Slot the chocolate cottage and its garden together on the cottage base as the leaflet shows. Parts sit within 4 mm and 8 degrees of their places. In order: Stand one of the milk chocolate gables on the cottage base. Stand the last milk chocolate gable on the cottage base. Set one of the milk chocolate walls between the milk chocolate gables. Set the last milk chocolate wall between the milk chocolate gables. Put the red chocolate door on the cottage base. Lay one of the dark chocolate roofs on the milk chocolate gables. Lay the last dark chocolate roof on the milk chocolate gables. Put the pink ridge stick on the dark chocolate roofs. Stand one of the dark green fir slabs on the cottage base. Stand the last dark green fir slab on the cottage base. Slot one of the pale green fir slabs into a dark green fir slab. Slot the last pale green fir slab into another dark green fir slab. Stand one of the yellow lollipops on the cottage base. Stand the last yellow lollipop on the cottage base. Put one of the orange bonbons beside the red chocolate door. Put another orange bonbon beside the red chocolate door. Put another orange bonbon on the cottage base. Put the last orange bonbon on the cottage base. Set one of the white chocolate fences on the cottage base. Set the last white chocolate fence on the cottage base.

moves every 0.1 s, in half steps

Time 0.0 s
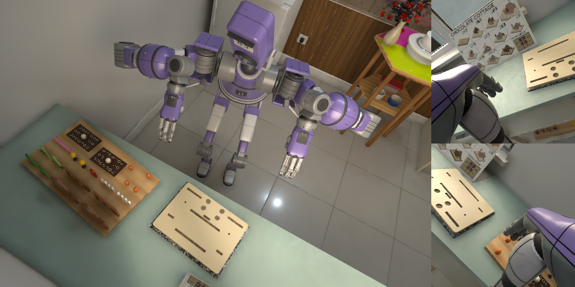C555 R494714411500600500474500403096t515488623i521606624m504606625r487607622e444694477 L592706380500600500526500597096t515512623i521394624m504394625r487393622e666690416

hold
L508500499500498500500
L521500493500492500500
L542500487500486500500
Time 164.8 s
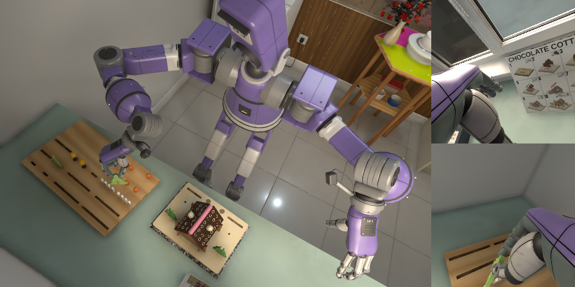C555 R455715358503597477401500487003t516534624i516559625m506545563r489543556e440673439 L598667296500600500497500600096t515512623i521394624m504394625r487393622e647668346

R595486448500474500500e518498428
R595486448500474500500e523498425
R596486450500474500500e528498426
R598484449499474498500e532496426
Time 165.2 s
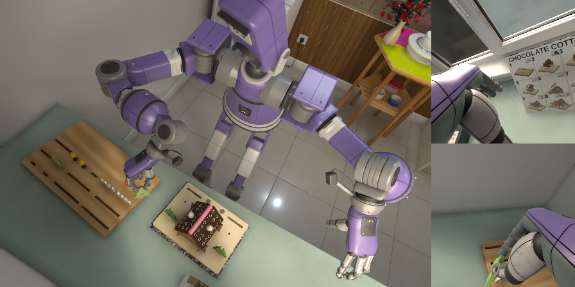C555 R476712347507597478405499468003t516534624i516559625m506545563r489543556e445673423 L598667296500600500497500600096t515512623i521394624m504394625r487393622e647668346

R593486449499474498500e538496428
R595486448500474500500e542494429
R596486450500474500500e545492432
R595486448500474500500e551492434
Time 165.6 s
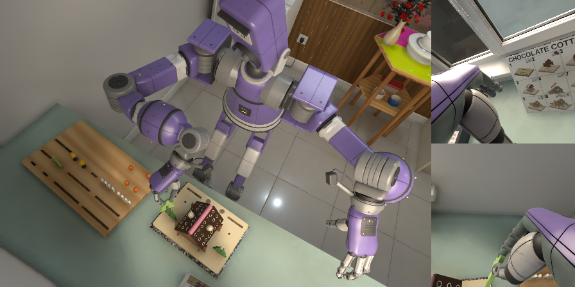C555 R497708336511597480413500451003t516534624i516559625m506545563r489543556e454671407 L598667296500600500497500600096t515512623i521394624m504394625r487393622e647668346

R595486448500474500500e554492437
R595486448499474498500e557490440
R596486450499474498500e560490445
R596488450498474501500e563490448
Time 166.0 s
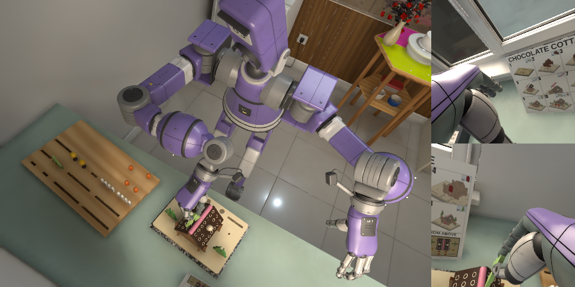C555 R518705325515597483424500435003t516534624i516559625m506545563r489543556e466669394 L598667296500600500497500600096t515512623i521394624m504394625r487393622e647668346

R595498448498474501500e568494450
R592516449499476498500e565506458
R581540456499478498500e558518468
R564566465497482499500
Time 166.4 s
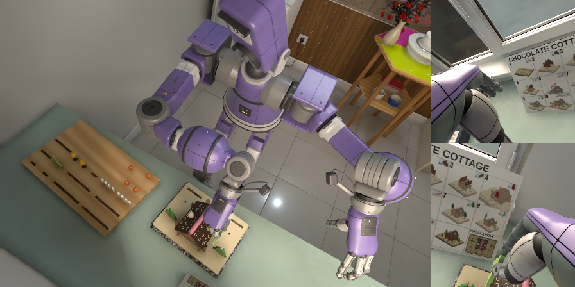C555 R537711316517598486437500423003t516534624i516559625m506545563r489543556e481670385 L598667296500600500497500600096t515512623i521394624m504394625r487393622e647669346

R543580478497488499500
R523580488
R507564495500498500500
R502542499
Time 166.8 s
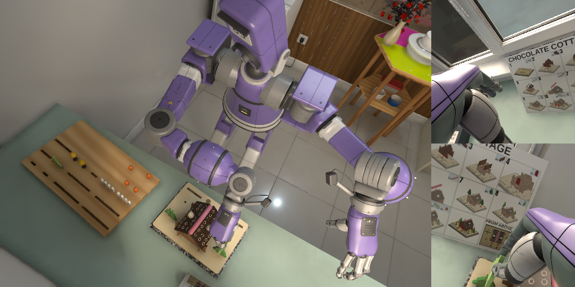C555 R542726313518597487440500420003t516534624i516559625m506545563r489543556e486679383 L598667296500600500497500600096t515512623i521394624m504394625r487393622e647669346

R498520501
R498508501
Re498494501
hold
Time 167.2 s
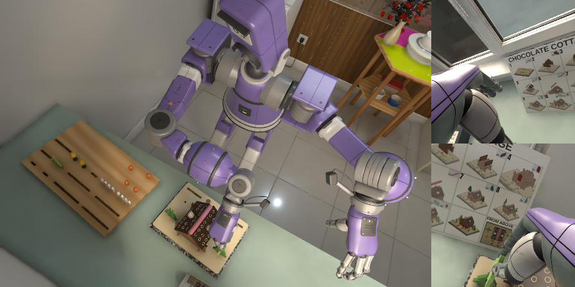C555 R542728313518597486440500420003t516534624i516559625m506545563r489543556e486680384 L598667296500600500497500600096t515512623i521394624m504394625r487393622e647668346

hold
R498504501499496498500
R498510501499494498500
R498520501
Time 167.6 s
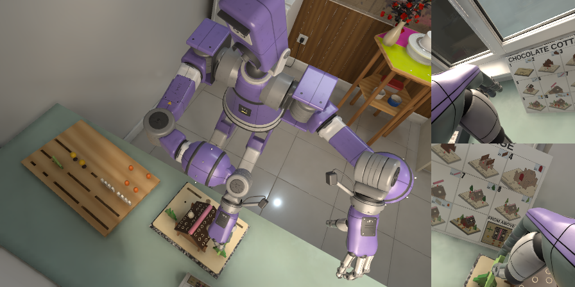C555 R542729313519597486442500418003t516534624i516559625m506545563r489543556e485681384 L598667296500600500497500600096t515512623i521394624m504394625r487393622e647668346

R500528500500498500500
R500526500500498500500
R500522500
R500512500
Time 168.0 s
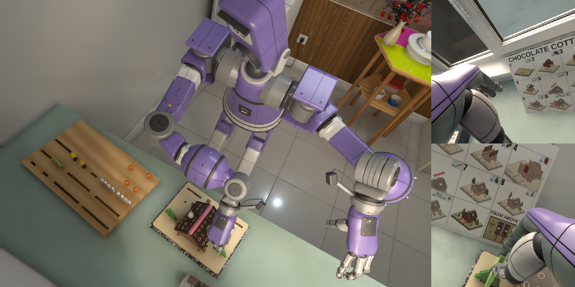C555 R542735313519597487443500418003t516534624i516559625m506545563r489543556e485684385 L598667296500600500497500600096t515512623i521394624m504394625r487393622e647668346

hold
hold
R500502500
R500506500502500499500
R500508500504500498500
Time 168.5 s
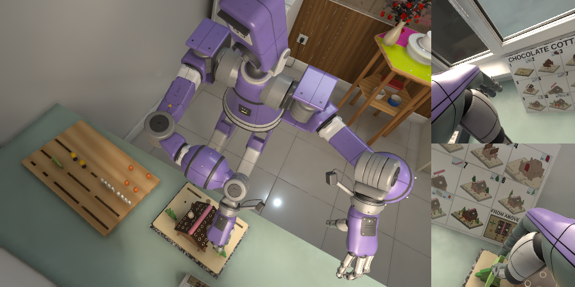C555 R542735313520597488443501418003t516534624i516559625m506545563r489543556e485684385 L598667296500600500497500600096t515512623i521394624m504394625r487393622e647668346

R500508500
R500510500
R500510500
R500510500
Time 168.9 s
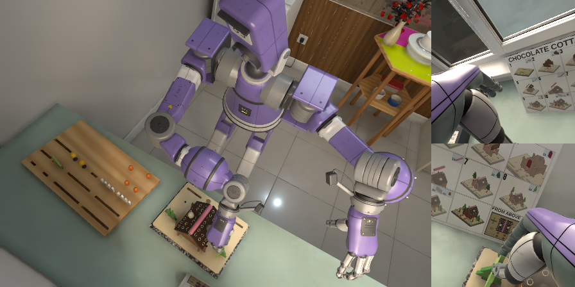C555 R542737313520597488443502418003t516534624i516559625m506545563r489543556e486685385 L598667296500600500497500600096t515512623i521394624m504394625r487393622e647668346

R500510500
R500510500
R500510500
R500510500
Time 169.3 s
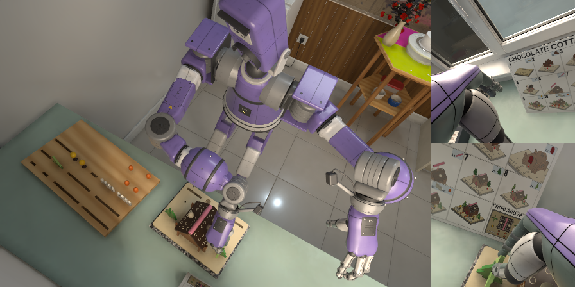C555 R542740313520597488443502418003t516534624i516559625m506545563r489543556e486687385 L598667296500600500497500600096t515512623i521394624m504394625r487393622e647668346

R500510500
R500510500e500498500
R500508500
R500508500
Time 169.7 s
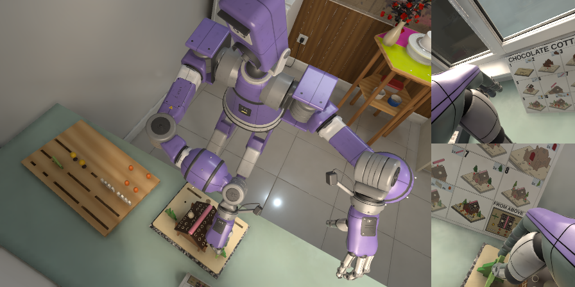C555 R542742313520597488443502418003t516534624i516559625m506545563r489543556e486687385 L598667296500600500497500600096t515512623i521394624m504394625r487393622e647668346

R500510500
R500508500
R500508500
R500506500
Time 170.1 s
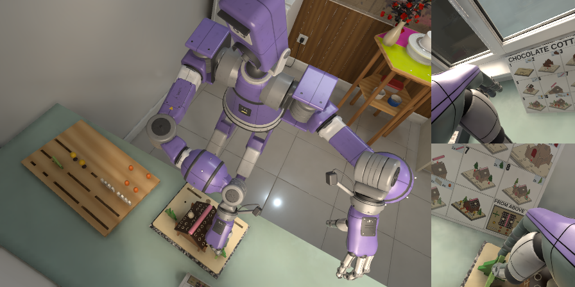C555 R542744313520597488443502418003t516534624i516559625m506545563r489543556e486688386 L598667296500600500497500600096t515512623i521394624m504394625r487393622e647668346

hold
R500500500
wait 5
Rt501509497i501493498
Rt500503499i500498499
Rt500499500i500501500
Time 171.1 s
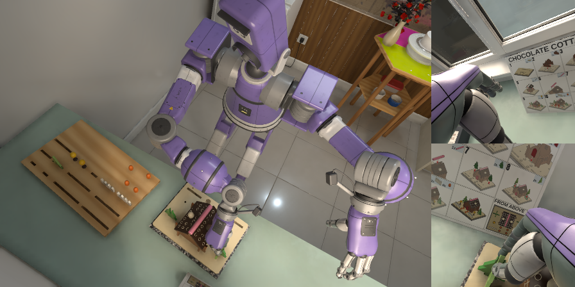C555 R542743313520597488443502418003t516534624i516560625m506545563r489543556e487688386 L598667296500600500497500600096t515512623i521394624m504394625r487393622e647668346

Rt500498500i500501500
Rt500498500i500501500
Rt500498500i500501500
R500498500
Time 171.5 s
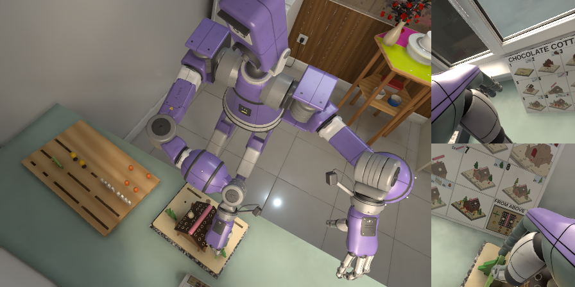C555 R542744313520597488443502418007t516531624i516562625m506545562r489543556e487688386 L598667296500600500497500600096t515512623i521394624m504394625r487393622e647668346

R500486500i500501500m500500502r500499502
R500476500m500499505r500499505
R500474500i499501500m500497506r501499505
R500476500i499501500m500499506r501499506
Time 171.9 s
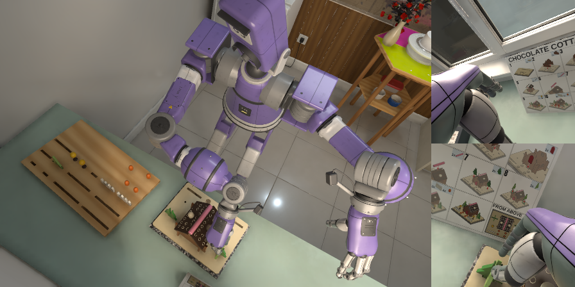C555 R542739313520597488443502418007t516531624i515563625m506542568r490542561e486686385 L598667296500600500497500600096t515512623i521394624m504394625r487393622e647668346

R500484500m500501504r500499505
Rm500501504r500499504
Rt499499500m500501503
hold
R500498500i500501500m500500502
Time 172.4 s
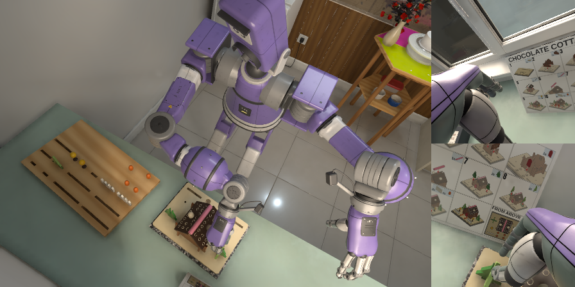C555 R542738313520597488443502418009t515530624i515564625m506544573r490540565e486685385 L598667296500600500497500600096t515512623i521394624m504394625r487393622e647668346

R498484501t500499500
R494468502500502500500
R482450509500506500500
R466436518501510502500e470462506
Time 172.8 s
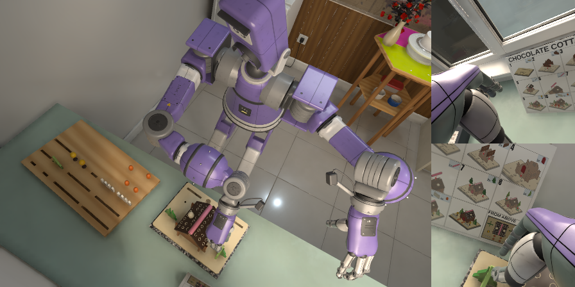C555 R541733314520597488442502419010t515529624i515565625m506543574r490540566e484683385 L598667296500600500497500600096t515512623i521394624m504394625r487393622e647668346

R441444531502518504500e457464516
R421458539503524503500e446476527
R411480545503526503500e443490534
R405494548503528503500e441496540
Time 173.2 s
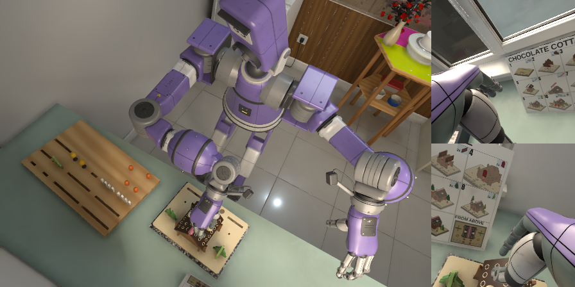C555 R524722322516598486429501429010t515529624i515565625m506543574r490540566e473677390 L598667296500600500497500600096t515512623i521394624m504394625r487393622e647668346

R403504548503528503500e442500543
R406506550505528502500e447502545
R408508549505528502500e452502546
R407508547505528502500e453500549
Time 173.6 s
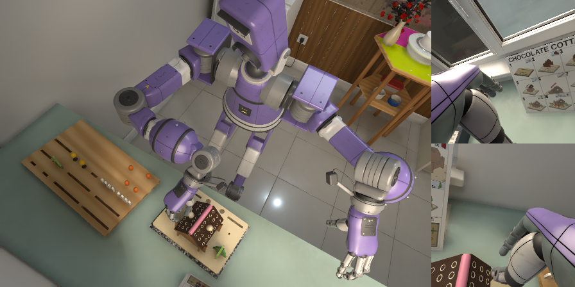C555 R504722332511598485416501446010t515529624i515565625m506543574r490540566e461677400 L598667296500600500497500600096t515512623i521394624m504394625r487393622e647668346

R403508548506530504500e453502554
R403506548504530505500e457498554
R407508547505528502500e460498555
R407506547505528502500e465498556
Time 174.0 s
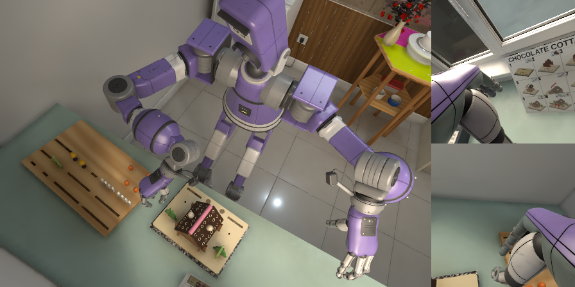C555 R482724342506599487406501465010t515529624i515565625m506543574r490540566e451677412 L598667296500600500497500600096t515512623i521394624m504394625r487393622e647668346

R407506547505528502500e467498557
R407506547505528502500e470496558
R405508548504528500500e473496556
R405508548504528500500e477496555
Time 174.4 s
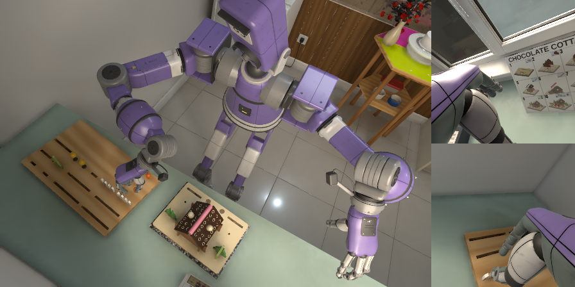C555 R462725353503599489401501486010t515529624i515565625m506543574r490540566e444677425 L598667296500600500497500600096t515512623i521394624m504394625r487393622e647668346

R405506548505528502500e479494554
R407504547505528502500
R407506547504528500500
R405508548504528500500
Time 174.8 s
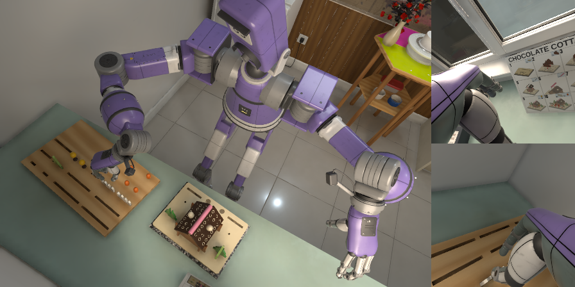C555 R441727363501600492400501507010t515529624i515565625m506543574r490540566e440676436 L598667296500600500497500600096t515512623i521394624m504394625r487393622e647668346

R407508547504528500500
R406506545503528501500e493488531
R406506545504528500500
R405504548504528500500
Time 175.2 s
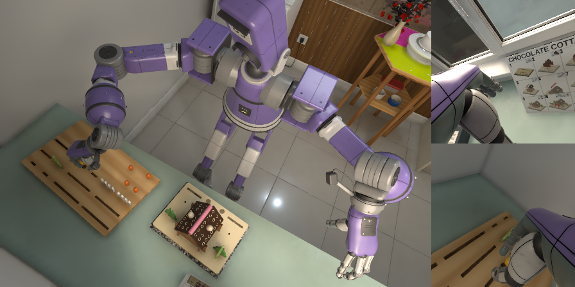C555 R420728373500600495404501528010t515529624i515565625m506543574r490540566e439674444 L598667296500600500497500600096t515512623i521394624m504394625r487393622e647668346

R405508548504528500500
R409508546504528500500
R407514547504528500500
R413522542502526499500
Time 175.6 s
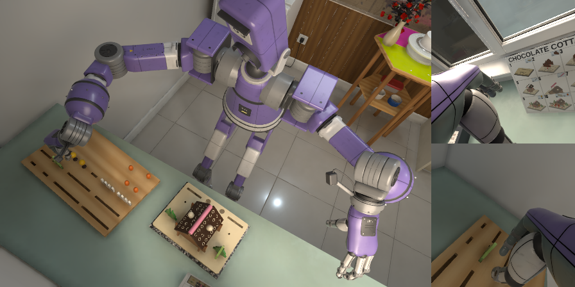C555 R399731384500600499412500548010t515529624i515565625m506543574r490540566e439675446 L598667296500600500497500600096t515512623i521394624m504394625r487393622e647668346

R426534537502522499500e503506486
R444542527503516501500
R467538516
R489530505501502502500
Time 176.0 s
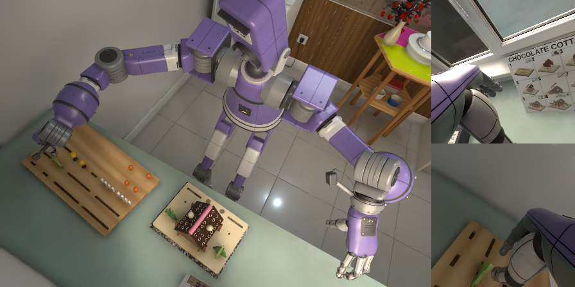C555 R387738390501600500419500558010t515529624i515565625m506543574r490540566e439677442 L598667296500600500497500600096t515512623i521394624m504394625r487393622e647668346

R498516501
R499506498
hold
hold
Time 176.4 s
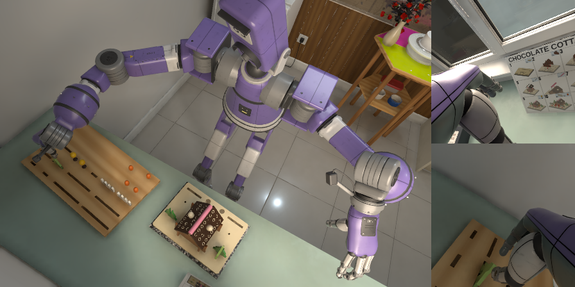C555 R386741390500600500419500559010t515529624i515565625m506543574r490540566e440678442 L598667296500600500497500600096t515512623i521394624m504394625r487393622e647668346

R502508499
R502518499
R500528500
R500530500
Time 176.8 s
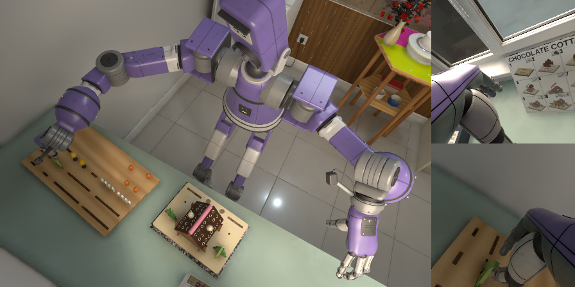C555 R386744390500600500419500559010t515529624i515565625m506543574r490540566e440680441 L598667296500600500497500600096t515512623i521394624m504394625r487393622e647668346

R500526500498500501500
R500522500
hold
R500502500
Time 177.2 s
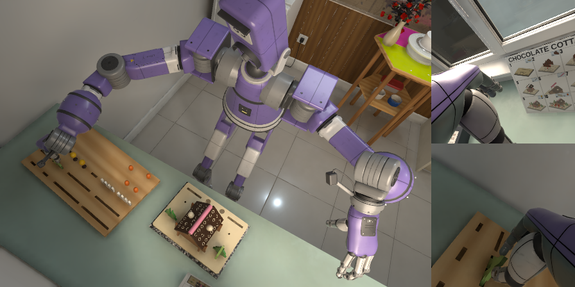C555 R386749390500600500419500559010t515529624i515565625m506543574r490540566e441682440 L598667296500600500497500600096t515512623i521394624m504394625r487393622e647668346

Rt500502500i500498500
Rt500505500i500495500
hold
Rt500504500i501495500
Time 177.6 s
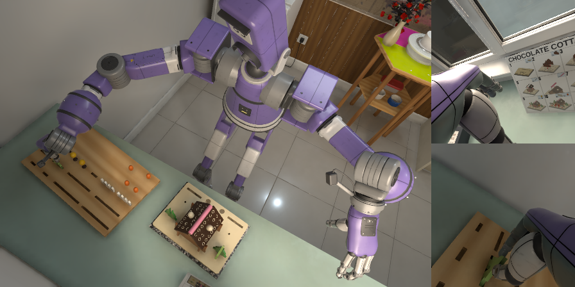C555 R386749390500600500419500559005t515533624i515561626m506543574r490540566e441682441 L598667296500600500497500600096t515512623i521394624m504394625r487393622e647668346

Rt500499500i500499500
Rt501504498i501494498m500500499
Rt501510497i501490496m500500497r500500497
Rt501513496i502488496
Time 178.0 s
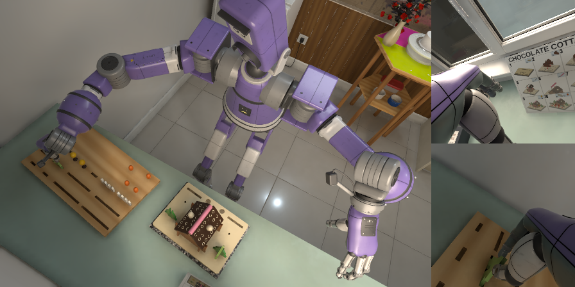C555 R386749390500600500419500559003t515533624i516558625m506544572r490540564e441682441 L598667296500600500497500600096t515512623i521394624m504394625r487393622e647668346

Ri502490496m500500497r500500497
R500490500m500500497r500500497
R500482500m500500497
R500478500m500500497r500500497
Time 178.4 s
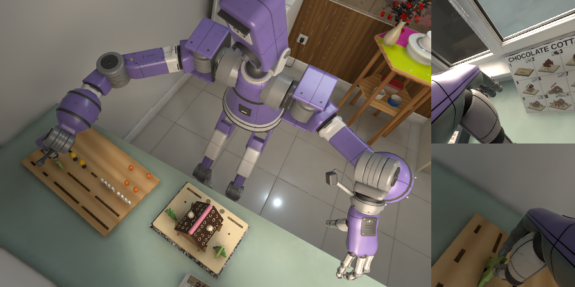C555 R386746390500600500419500559002t515534624i516559625m507544569r490540560e440681441 L598667296500600500497500600096t515512623i521394624m504394625r487393622e647668346

R500480500
R500486500m500500497r500501497
hold
Rm500500497r500501498
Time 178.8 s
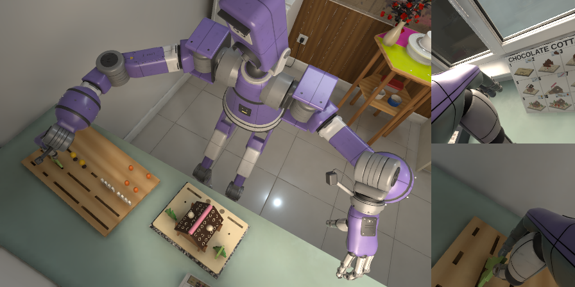C555 R386744390500600500419500559002t515534624i516559625m507544565r490541557e440680442 L598667296500600500497500600096t515512623i521394624m504394625r487393622e647668346

hold
R502500499
R509492496500496500500t502511497m500501498r500502499
R522482491500492500500
R544476480500484500500e494484518
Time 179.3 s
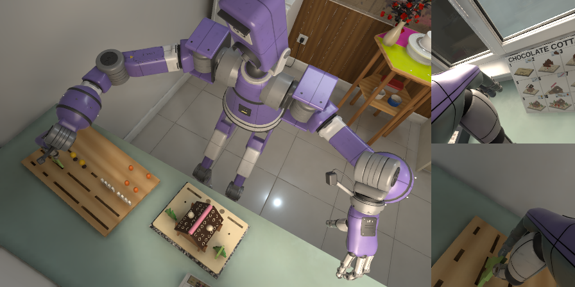C555 R389742389500600500417500556003t515534624i516559625m507545563r490543556e440679443 L598667296500600500497500600096t515512623i521394624m504394625r487393622e647668346

R564476472500474500500e494482522
R581478465501466497500
R589480463501464497500
R594484459502464499500
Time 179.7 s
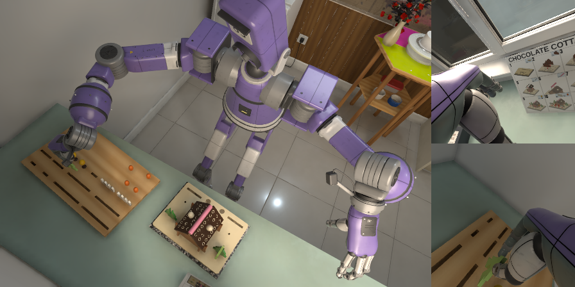C555 R405737382500600500407500536003t516534624i516559625m507545562r490544555e439677447 L598667296500600500497500600096t515512623i521394624m504394625r487393622e647668346

R594486459500462500500
R592486460499462498500e500494494
R594486461501462497500e500494485
R592486460501464497500e502498478
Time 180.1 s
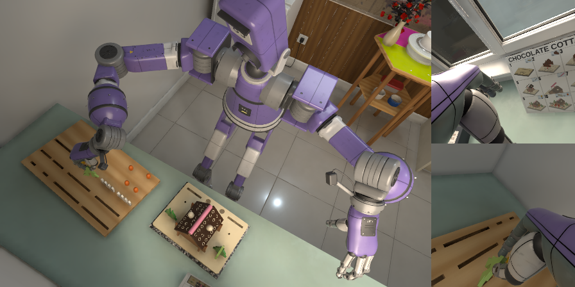C555 R426734374500600500400500508003t516534624i516559625m507545562r490544555e439676446 L598667296500600500497500600096t515512623i521394624m504394625r487393622e647668346

R592486460501464497500e504500472
R594486459500462500500e506500467
R592486460500462500500e507500465
R594486459501462497500e507498460
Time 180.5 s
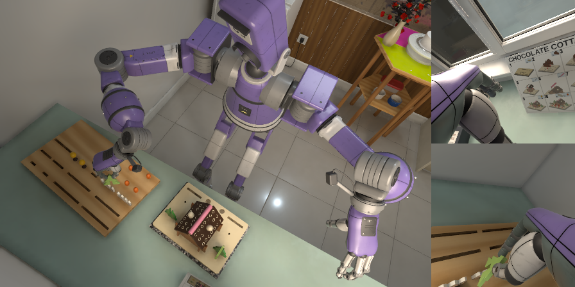C555 R446731365499600500402500480003t516534624i516559625m507545562r490544555e440676439 L598667296500600500497500600096t515512623i521394624m504394625r487393622e647668346

R594486459501464497500
R592486460500464500500
R590486461500464500500
R594486459500462500500e519496447
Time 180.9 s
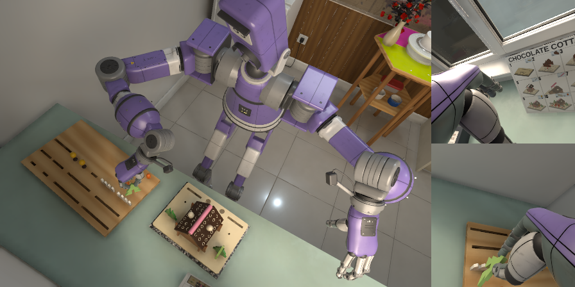C555 R466728357499600501411500454003t516534624i516559625m507545562r490544555e443677428 L598667296500600500497500600096t515512623i521394624m504394625r487393622e647668346

R594486459500462500500e522490443
R594486459501462497500
R588490462501464497500
R582494464500466500500
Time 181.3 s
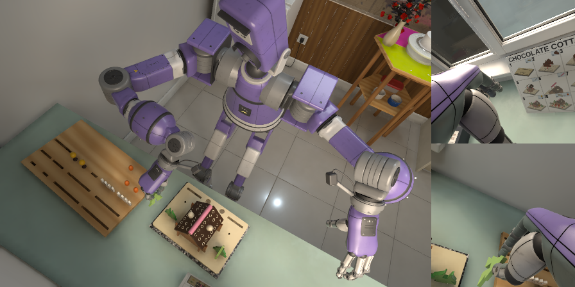C555 R486725348499600501428501431003t516534624i516559625m507545562r490544555e448676416 L598667296500600500497500600096t515512623i521394624m504394625r487393622e647668346

R574502470500470500500
R550510479500480500500e517504473
R524516490499490498500e508502488
R509512496
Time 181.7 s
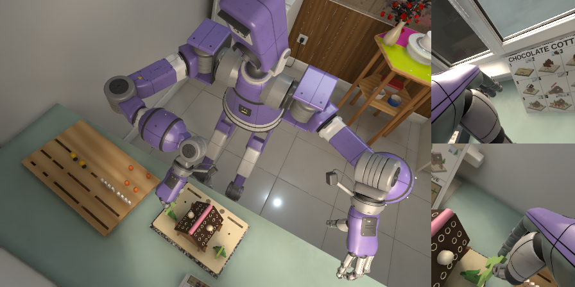C555 R498727343499600501440501420003t516534624i516559625m507545562r490544555e453677409 L598667296500600500497500600096t515512623i521394624m504394625r487393622e647668346

hold
hold
hold
R498506501500498500500
R496514502500494500500
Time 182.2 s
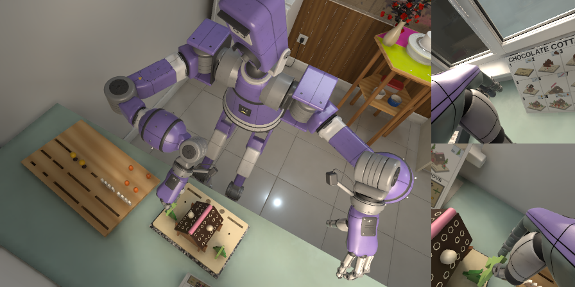C555 R498728343500600501440501420003t516534624i516559625m507545562r490544555e453677410 L598667296500600500497500600096t515512623i521394624m504394625r487393622e647668346

R499522503
R501526502
R500524500
R499520498
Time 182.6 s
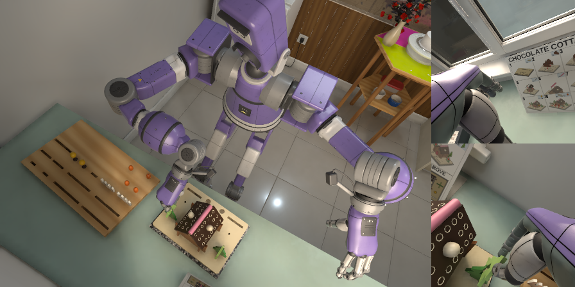C555 R498733344500600501442501419003t516534624i516559625m507545562r490544555e453680411 L598667296500600500497500600096t515512623i521394624m504394625r487393622e647668346

hold
hold
R500500500t502512496i501490497
hold
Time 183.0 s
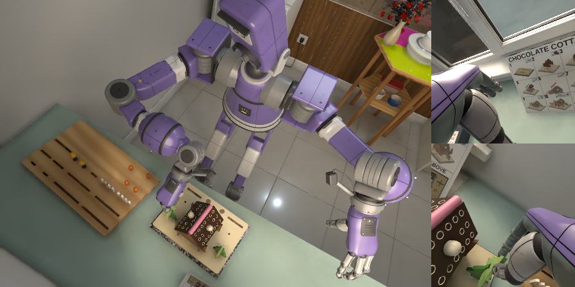C555 R498734343500600501442501419003t516534624i516559625m507545562r490544555e453681411 L598667296500600500497500600096t515512623i521394624m504394625r487393622e647668346

hold
R501504502
R501508502498500501500
R501510502
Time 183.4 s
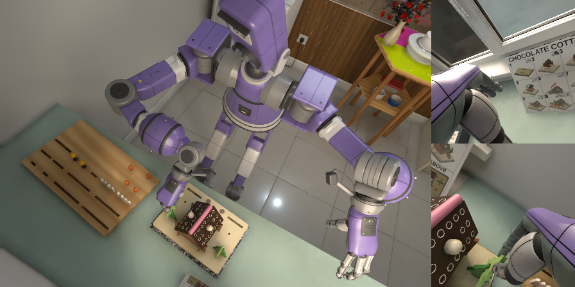C555 R498735344499600501442500419002t516535623i516560625m507545562r490544555e453681411 L598667296500600500497500600096t515512623i521394624m504394625r487393622e647668346

R500510500
R500510500
R500510500
R500510500
